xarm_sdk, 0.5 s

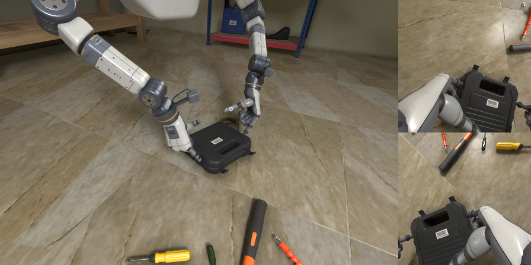R 344 -96 86, -20 79 -58, 57 -38 -73, 73, tips 15 -12 123, 16 108 123, 6 44 75, -10 40 66, -22 39 59. L 345 75 88, -19 -80 -57, -56 -39 73, 72, tips 15 12 123, 16 -106 124, 6 -44 74, -10 -40 66, -21 -39 60. Camera 763 -429 490, -64 51 -57, 61 79 2
right.set_servo_cartesian([344.3, -96.1, 85.5, -128.4, -22.0, 30.7])
right.set_gripper_position(649)
right.move_thumb(14.6, -12.4, 122.9)
right.move_index(16.5, 108.2, 122.8)
right.move_middle(6.0, 43.6, 74.7)
right.move_ring(-9.9, 40.1, 66.4)
right.move_little(-21.7, 38.7, 59.3)
left.set_servo_cartesian([344.5, 75.3, 88.4, 128.1, -21.8, -29.8])
left.set_gripper_position(636)
left.move_thumb(15.1, 12.0, 123.1)
left.move_index(16.0, -105.9, 123.7)
left.move_middle(6.0, -43.8, 73.9)
left.move_ring(-9.8, -40.0, 66.0)
left.move_little(-21.4, -39.1, 59.8)

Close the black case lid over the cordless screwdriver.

right.set_servo_cartesian([330.9, -90.1, 84.8, -127.1, -22.0, 31.2])
right.set_gripper_position(610)
right.move_thumb(14.6, -12.5, 123.2)
right.move_index(16.2, 101.5, 125.0)
right.move_middle(5.8, 43.4, 74.4)
right.move_ring(-10.2, 40.3, 66.2)
right.move_little(-21.5, 38.8, 59.3)
left.set_servo_cartesian([331.7, 71.7, 88.6, 127.2, -22.3, -29.5])
left.set_gripper_position(608)
left.move_thumb(14.9, 11.9, 123.1)
left.move_index(16.4, -98.4, 125.8)
left.move_middle(6.0, -43.8, 74.0)
left.move_ring(-9.8, -40.0, 65.5)
left.move_little(-21.2, -39.1, 59.4)
